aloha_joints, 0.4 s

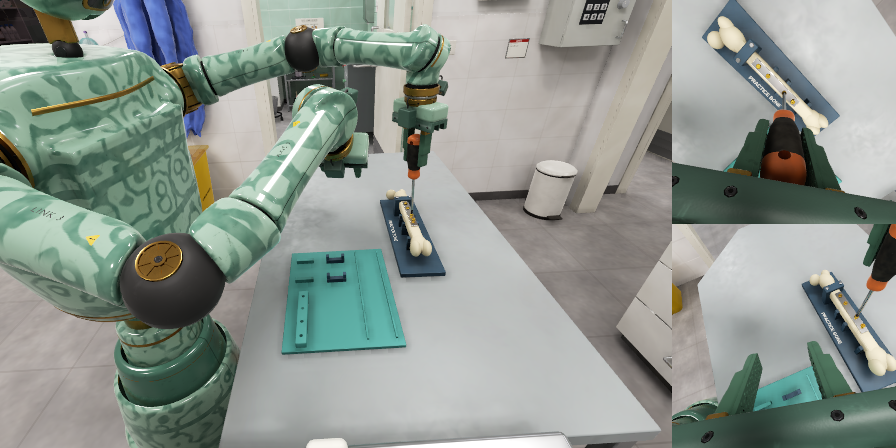R joints 82 12 -66 92 -116 79 -39, 477 118 1071, 1 71 -71, 100 -1 1, 50. L joints 113 23 -108 56 141 -107 108, 624 217 1064, 2 1 -100, 69 -73 0, 33. Torso joints 321. Base. Camera 572 -495 1345, -15 82 -54, 99 16 -3
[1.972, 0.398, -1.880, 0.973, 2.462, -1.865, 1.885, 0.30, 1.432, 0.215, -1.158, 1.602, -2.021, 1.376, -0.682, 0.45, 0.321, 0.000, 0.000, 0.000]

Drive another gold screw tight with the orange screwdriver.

[1.893, 0.413, -1.707, 0.972, 2.370, -1.985, 1.192, 0.00, 1.433, 0.214, -1.158, 1.600, -2.021, 1.376, -0.683, 0.45, 0.320, 0.000, 0.000, 0.000]
